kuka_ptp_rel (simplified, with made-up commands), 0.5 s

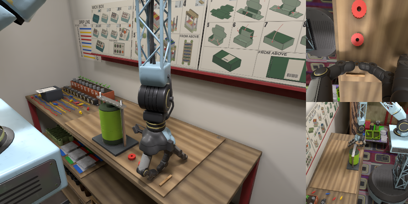R joints 8 43 1 136 -27 1 22, 478 -58 801, 0 0 -100, 100 -4 0, 8, tips 0 -17 158, 30 121 161, 0 14 161, -30 122 159. Torso joints 557. Base. Camera 81 -400 1275, 69 62 -38, 66 -75 -2

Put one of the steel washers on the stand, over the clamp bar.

PTP_REL {A1 1.45, A2 -3.12, A3 1.87, A4 0.78, A5 0.21, A6 2.61, A7 -0.25}
GRIP(0.0)
SET_thumb({thumb_x 0.0, thumb_y 2.7, thumb_z -0.3})
SET_index({index_x 0.0, index_y -12.4, index_z 10.5})
SET_middle({middle_x 0.0, middle_y -3.1, middle_z -1.6})
SET_ring({ring_x 0.0, ring_y -15.2, ring_z 12.2})
